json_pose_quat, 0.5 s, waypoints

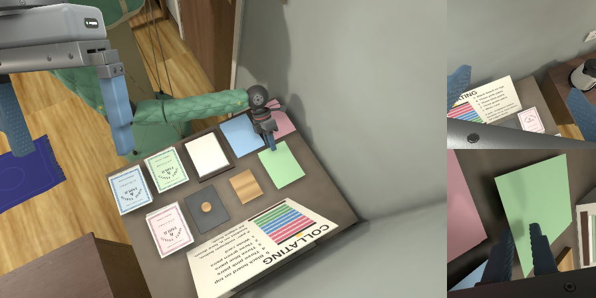R 751 237 835, 72 -16 -68, 66 -15 74, 20. L 760 -239 1591, 62 -38 -69, -67 -71 -21, 110. Base. Camera 946 -195 1859, -28 25 -93, 64 77 2
{"right": {"position": [0.751, 0.237, 0.835], "rotation": [0.314, 0.715, 0.571, 0.252], "gripper": 0.020}, "left": {"position": [0.760, -0.239, 1.591], "rotation": [0.049, 0.838, -0.377, 0.393], "gripper": 0.110}, "base": [0.000, 0.000, 0.000]}

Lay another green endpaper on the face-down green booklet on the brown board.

{"right": {"position": [0.750, 0.237, 0.838], "rotation": [0.338, 0.703, 0.565, 0.270], "gripper": 0.000}}
